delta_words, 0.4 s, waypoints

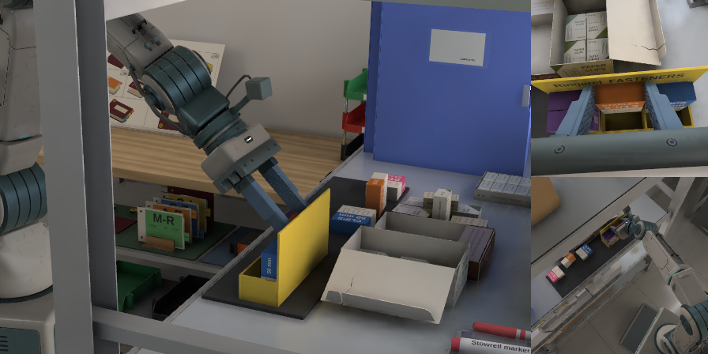R 38 408 1039, 65 70 -28, -40 1 -92, 51. Base. Camera 498, 1 33 95, 100 -2 0

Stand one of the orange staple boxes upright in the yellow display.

R down 1 away 1 tipnear 1 close 4
